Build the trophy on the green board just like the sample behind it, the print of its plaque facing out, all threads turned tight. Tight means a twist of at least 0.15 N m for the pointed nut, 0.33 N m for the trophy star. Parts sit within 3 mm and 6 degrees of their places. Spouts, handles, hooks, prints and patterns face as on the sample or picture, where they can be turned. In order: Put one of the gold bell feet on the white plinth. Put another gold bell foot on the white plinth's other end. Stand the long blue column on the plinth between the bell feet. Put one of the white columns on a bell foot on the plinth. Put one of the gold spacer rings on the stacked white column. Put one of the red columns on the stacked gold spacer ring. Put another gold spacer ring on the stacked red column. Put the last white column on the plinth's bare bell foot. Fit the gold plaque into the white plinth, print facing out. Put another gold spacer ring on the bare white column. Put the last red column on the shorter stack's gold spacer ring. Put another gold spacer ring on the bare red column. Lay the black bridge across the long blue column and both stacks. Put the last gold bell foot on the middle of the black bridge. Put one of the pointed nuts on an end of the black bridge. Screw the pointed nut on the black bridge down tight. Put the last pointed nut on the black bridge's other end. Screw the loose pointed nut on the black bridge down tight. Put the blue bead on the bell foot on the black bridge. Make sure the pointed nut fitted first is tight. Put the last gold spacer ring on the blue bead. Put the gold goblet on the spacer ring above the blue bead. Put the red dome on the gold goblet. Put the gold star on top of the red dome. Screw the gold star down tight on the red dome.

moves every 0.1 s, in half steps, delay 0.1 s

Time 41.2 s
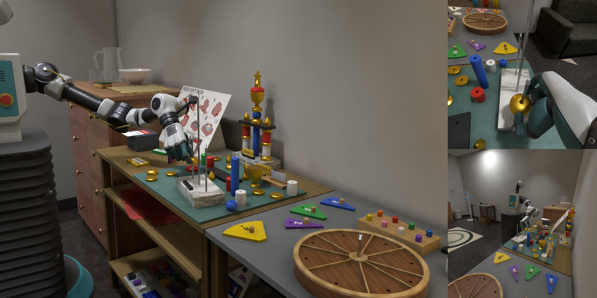C516 R478606561546589503500503400023t517520607i517573608m506544566r490542558l478541553e400582639

R497546500
R497520500
hold
hold
hold
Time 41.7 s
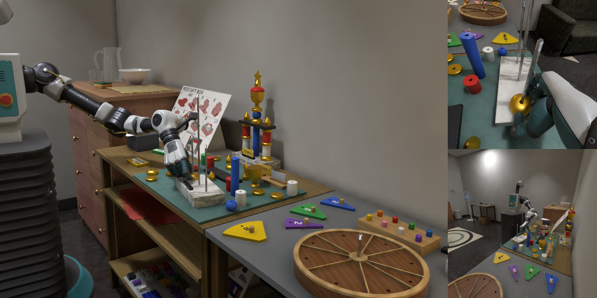C516 R478615561546589502500503400023t517520607i517573608m506544566r490542558l478541553e399584639

hold
hold
R499494501
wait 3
Rt499502499i500498499
R497498500t501500500i500499500
R497496500t499498500i500502500
R496488502t499496501i500504500
R493464502500496500500t499493503i499507503m500500502r500500502l500500502
R490436502500490500500t499495502m500499505r500500503l501498503
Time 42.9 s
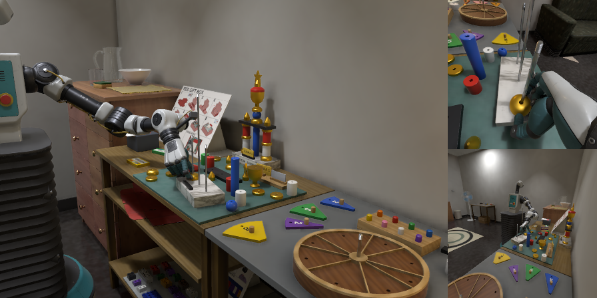C516 R478613561546589503501503400029t516516608i516577609m506544566r490542559l478541553e399584640

R489408500499486499500i499503502m500500506r500500504l501498503
R490388499499484499500m500500506l501499503
R492380500501482499500r500500502
R496382504501480499500r500500502l500500502
R502396513501478499500m500500501r500500502l500500502
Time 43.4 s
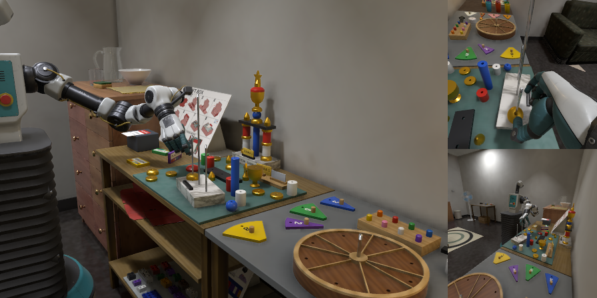C516 R477588561546588509515503401033t515513609i515580611m506544573r490542563l479539557e403576637

R511412524500476497500
R520438540500474497500r500499501
R527462558500470497500r500499501
R537490578501468499500
R543508592501466499500r500499501l500500501
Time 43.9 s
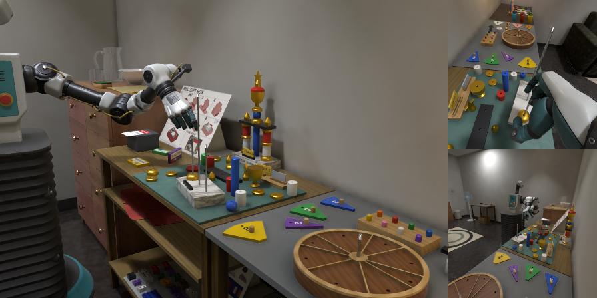C516 R482575573544588520537502407033t515513609i515580611m506544574r490541565l478539559e406570639

R546520600501466499500
R545524602501466496500
R542528602501468496500
R539530599503468497500l501500500
R540532598501468499500
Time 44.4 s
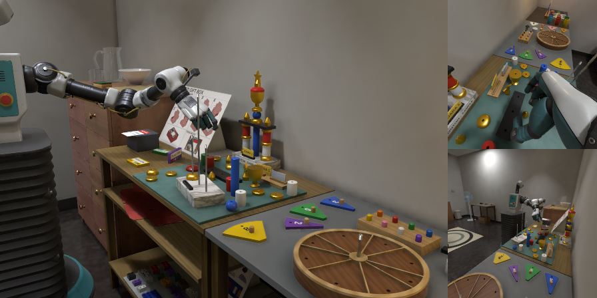C516 R494582598538587532561502421033t515513609i515580611m506544574r490540566l478539560e406567653

R540532595501468499500
R535528585501472499500
R528524570501478499500
R516512542501486499500
R505502518
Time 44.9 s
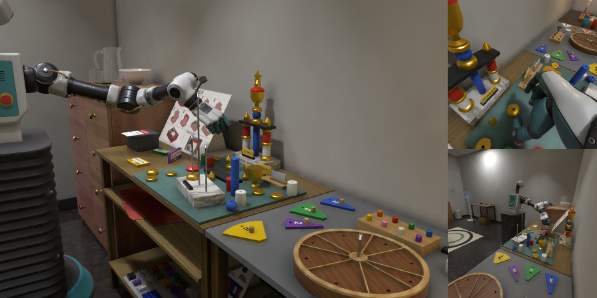C516 R502590617531586540577503436033t515513609i515580611m506544574r490540566l479539560e406564659

R497496503
hold
hold
hold
B499500500
B493503500
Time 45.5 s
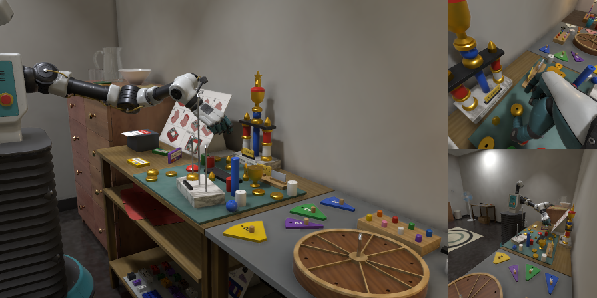C516 R502590617531586541577503437033t515513609i515580611m506544574r490540566l479539560e406564659

B480508501
B466514503
B454519503
B448522503
B446523503
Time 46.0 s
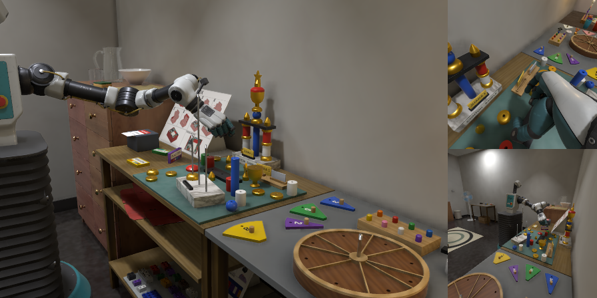C516 R504589599530586541578503437033t515513609i515580611m506544574r490540566l479539560e408565640

B448521504
B455519503
B465514502
B479509501
hold
